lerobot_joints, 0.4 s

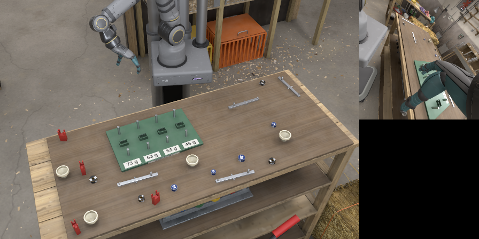R joints 58 5 5 104 30 88 -118, 306 -199 189, -6 -3 -100, 49 87 -5, 81, tips 13 -10 103, 20 89 104, 5 90 105. Torso joints 532. Base. Camera 1577 -92 1160, -70 6 -72, 9 100 -1
{"j1.pos": 58.1, "j2.pos": 5.2, "j3.pos": 4.9, "j4.pos": 103.6, "j5.pos": 29.6, "j6.pos": 87.9, "j7.pos": -118.4, "grip.pos": 100, "thumb_x.pos": 12.6, "thumb_y.pos": -10.3, "thumb_z.pos": 103.3, "index_x.pos": 19.9, "index_y.pos": 88.9, "index_z.pos": 104.3, "middle_x.pos": 5.3, "middle_y.pos": 89.6, "middle_z.pos": 105.3, "t1.pos": 532.1, "forward.pos": 0.0, "left.pos": 0.0, "turn_left.pos": 0.0}

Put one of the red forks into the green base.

{"j1.pos": 62.0, "j2.pos": 6.8, "j3.pos": 7.1, "j4.pos": 103.2, "j5.pos": 31.5, "j6.pos": 89.4, "j7.pos": -123.6, "grip.pos": 100, "thumb_x.pos": 12.6, "thumb_y.pos": -10.3, "thumb_z.pos": 103.3, "index_x.pos": 19.9, "index_y.pos": 88.9, "index_z.pos": 104.3, "middle_x.pos": 5.3, "middle_y.pos": 89.6, "middle_z.pos": 105.3, "t1.pos": 532.0, "forward.pos": 0.0, "left.pos": 0.0, "turn_left.pos": 0.0}
